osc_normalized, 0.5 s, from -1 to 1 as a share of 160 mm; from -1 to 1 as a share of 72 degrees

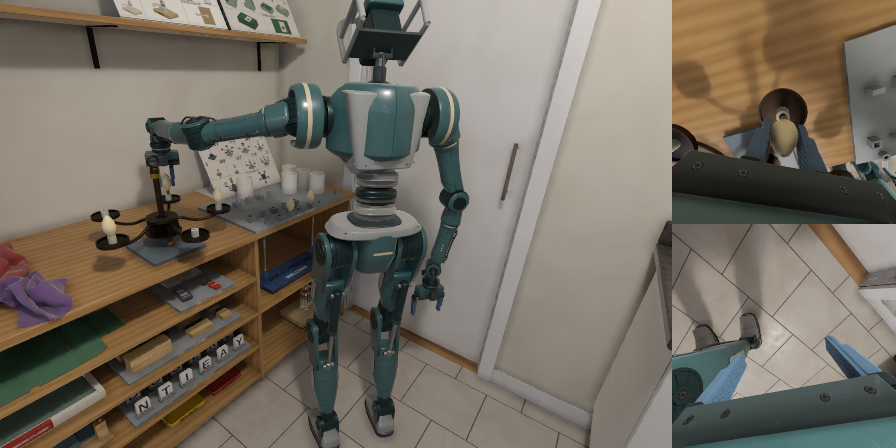R 83 -329 482, 0 0 -100, 0 -100 0, 110. L 439 650 978, 0 -1 -100, 9 -100 1, 33. Base. Camera -997 446 1421, 87 -29 -41, -29 -95 5

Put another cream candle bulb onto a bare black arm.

[0.000, 0.000, 0.000, 0.000, 0.000, 0.000, -1.00, 0.004, 0.013, -0.066, 0.000, 0.000, 0.044, 0.58, 0.000, 0.000, 0.000]
